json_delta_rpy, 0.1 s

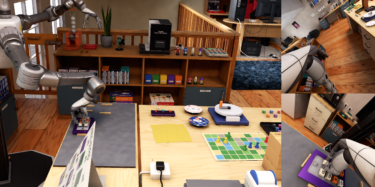R 377 -517 51, 7 -2 -100, -93 35 -8, 3, tips 16 36 134, 17 62 135, 7 49 68, -11 47 60. L 618 214 439, 0 0 -100, -100 0 0, 104, tips 9 10 133, 25 -112 135, 6 -113 135, -11 -113 131. Base. Camera 143 -1939 804, 35 86 -37, 93 -37 4

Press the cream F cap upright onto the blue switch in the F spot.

{"right": {"position": {"x": -0.1, "y": 0.4, "z": -1.8}, "grip": 0.00}, "left": {"position": {"x": -0.1, "y": 0.4, "z": 0.0}}}
